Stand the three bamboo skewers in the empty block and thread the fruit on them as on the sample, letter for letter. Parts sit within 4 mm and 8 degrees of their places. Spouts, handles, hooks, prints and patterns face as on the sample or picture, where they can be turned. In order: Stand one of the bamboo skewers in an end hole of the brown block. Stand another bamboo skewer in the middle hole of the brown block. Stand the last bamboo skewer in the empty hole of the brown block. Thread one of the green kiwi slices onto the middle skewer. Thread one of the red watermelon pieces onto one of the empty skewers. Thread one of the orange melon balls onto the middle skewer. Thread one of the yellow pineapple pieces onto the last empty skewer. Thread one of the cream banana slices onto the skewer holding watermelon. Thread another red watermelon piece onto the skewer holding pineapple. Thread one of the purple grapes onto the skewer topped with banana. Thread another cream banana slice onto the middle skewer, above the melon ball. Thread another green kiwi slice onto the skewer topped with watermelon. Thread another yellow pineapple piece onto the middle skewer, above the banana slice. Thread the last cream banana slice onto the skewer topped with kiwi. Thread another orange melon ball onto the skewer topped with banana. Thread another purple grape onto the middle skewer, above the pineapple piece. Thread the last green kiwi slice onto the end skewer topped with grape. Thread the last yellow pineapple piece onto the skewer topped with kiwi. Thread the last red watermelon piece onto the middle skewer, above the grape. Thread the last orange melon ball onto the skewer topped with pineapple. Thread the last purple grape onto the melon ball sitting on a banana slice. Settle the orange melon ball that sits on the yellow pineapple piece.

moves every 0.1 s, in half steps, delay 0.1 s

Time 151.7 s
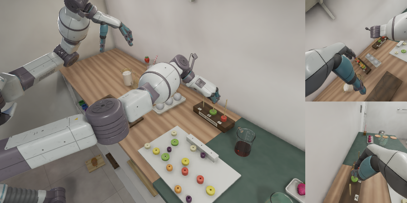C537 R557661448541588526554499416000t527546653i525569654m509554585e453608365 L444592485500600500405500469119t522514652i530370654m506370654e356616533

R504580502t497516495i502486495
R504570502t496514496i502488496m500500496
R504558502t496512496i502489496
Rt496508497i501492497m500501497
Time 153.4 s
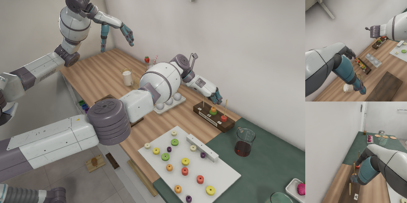C537 R556657448539588525554500416024t521527653i522589655m509554593e453607364 L445592486500600500405500469119t522514652i530370654m506370654e356616533

R469434456500498500500
R450488431500496500500
R441530410499494502500
R437546406
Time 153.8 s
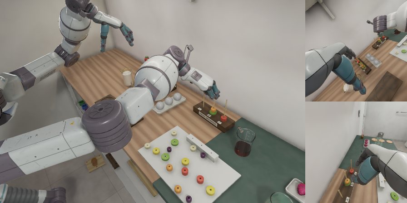C537 R547647436540588526556499417024t521527653i522589655m509554593e458599342 L444593486500600500405500469119t521514652i530370654m506370654e356616533

R436546407501494503500
R433546408
R433546408499494502500
R433548408498494504500
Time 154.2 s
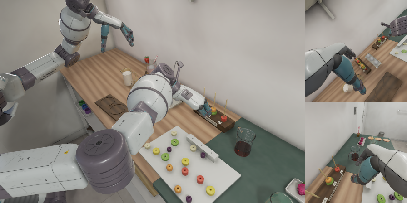C537 R536655419539588527559499419024t521527653i522589655m509554593e460600322 L445593486500600500405500469119t521514652i530370654m506370654e356616533

R436548407
R436546407500496504500
R435546409501494503500
R433546408499494502500
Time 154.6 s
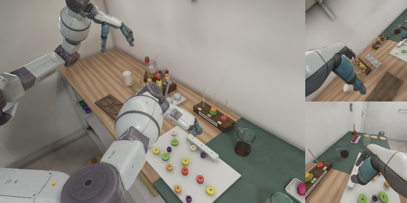C537 R522663401537588529562499421024t521527653i522589655m509554593e458604300 L445593486500600500405500469119t521514652i530370654m506370654e356616533

R433546408499494502500
R434546411
R443540423499496502500
R458530442
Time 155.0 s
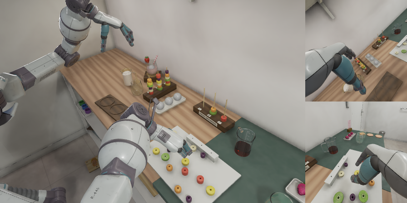C537 R509672382537588530564499423024t521527653i522589655m509554593e452608279 L445593486500600500405500469119t521514652i530370654m506370654e356616533

R476520465499498502500
hold
hold
hold
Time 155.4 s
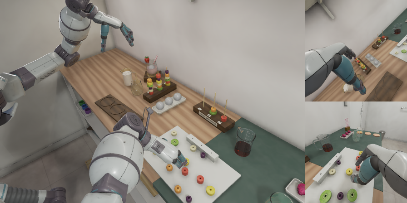C537 R504675376536588530565499424024t521527653i522589655m509554593e448610270 L445592486500600500405500469119t521514652i530370654m506370654e356616533

hold
R512508504
R524516510
R533524515e510504523
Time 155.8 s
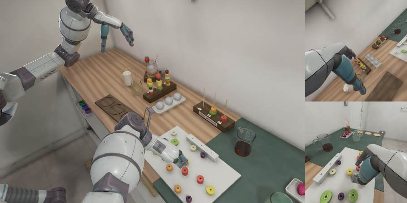C537 R506676377536589530565499424024t521527653i522589655m509554593e448610270 L444592486500600500405500469119t522514652i530370654m506370654e356616533

R535528516
R526530511
R511532506
R504528502
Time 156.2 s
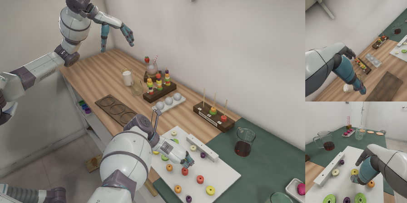C537 R512682379535589530565499424024t521527653i522589655m509554593e450612275 L445593486500600500405500469119t522514652i530370654m506370654e356616533

R500524500
R500516500
hold
hold
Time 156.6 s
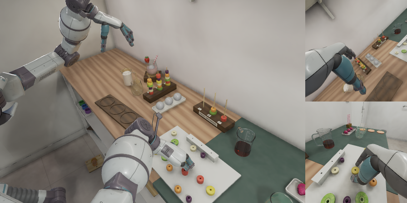C537 R512686380535589530565500424024t521527653i522589655m509554593e450614275 L444593486500600500405500469119t521514652i530370654m506370654e356616533

hold
Rt500502500i500498500
R501502498499500502500t500505500i501495500
R503502499
R503502499500500500500t500505500i501495500
Rt499505500i500495500
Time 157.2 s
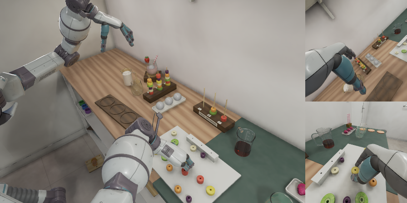C537 R512686380535589530565500424018t522531653i523584655m509554593e450614275 L445593486500600500405500469119t521514652i530370654m506370654e356616533

Rt499505500i500495500
Rt499501500i500498500
Rt500509498i501491498m500500498
Rt501519494i503482494m500499496
Rt502527491i504474491
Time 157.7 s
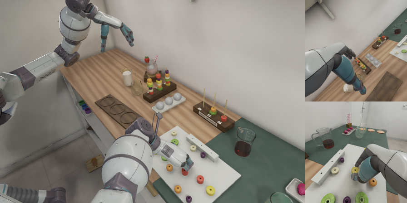C537 R512686380535589530565500424014t522533654i523581655m509554593e450614275 L445593486500600500405500469119t521514652i530370654m506370654e356616533

Rt502524492i504478492m500500496
Rt501518495i503484495m500500496
Rt501512497i502489497m500500496
Rt500512497m500500496
